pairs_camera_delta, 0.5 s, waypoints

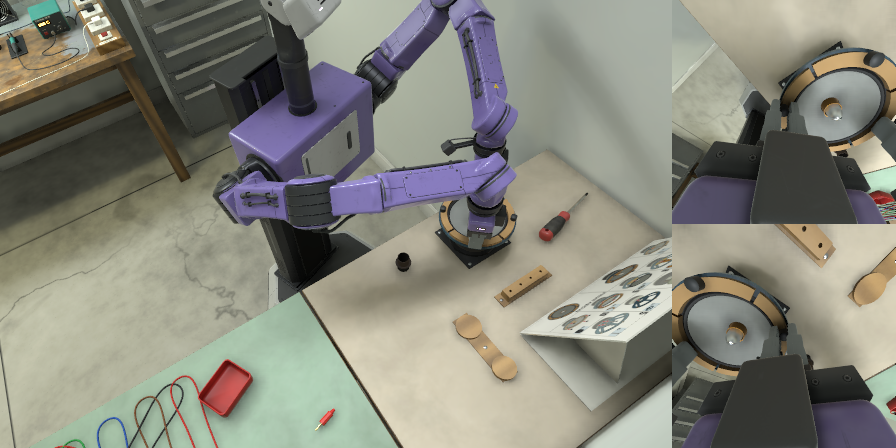R 311 35 1049, 11 59 80, -23 80 -56, 13. L 348 -93 1138, 10 59 80, -24 79 -56, 13. Base. Camera 1000, -10 -59 -80

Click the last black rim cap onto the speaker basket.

R: position x=+0 y=-2 z=-2 rotation rx=+0.0 ry=+0.0 rz=+0.1 grip=-13 | L: position x=+0 y=-2 z=-2 rotation rx=+0.0 ry=+0.1 rz=-0.1 grip=-13 | base forward=+0 left=+0 turn_left=+0.0
